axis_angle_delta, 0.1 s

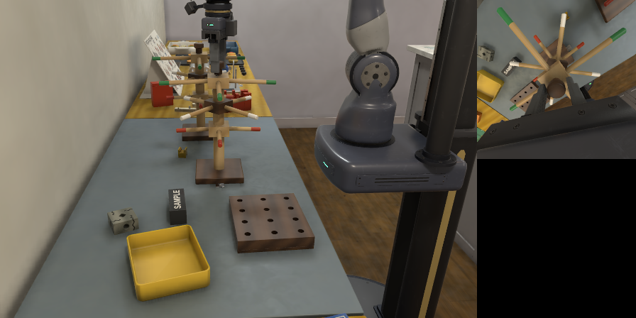R 434 -69 1105, 0 0 -100, -35 -94 0, 39. Base. Camera 462 1009 1323, -7 -91 -40, -100 7 1

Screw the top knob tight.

position: 0.0 0.0 0.0; gripper: 0.0
base: 0.0 0.0 0.0
